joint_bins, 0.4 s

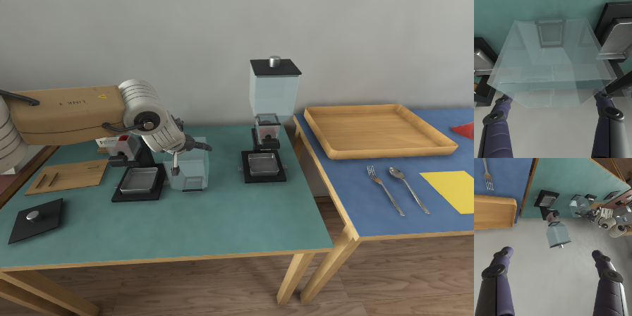R joints 67 120 -42 115 -36 47 24, 338 -439 441, 69 56 -46, -47 83 31, 126, tips 0 -74 146, 0 74 147. L joints 100 9 -107 73 -58 -25 62, 620 127 181, 67 0 -74, 0 100 0, 126, tips 0 75 146, 0 -74 147. Torso joints 453. Base. Camera 109 -7 589, 75 -4 -66, -6 -100 0

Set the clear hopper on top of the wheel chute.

128 128 128 128 128 128 128 255 128 128 128 128 128 128 128 128 128 128 128 128 128 237 128 121 130 128 135 130 128 128 128 128
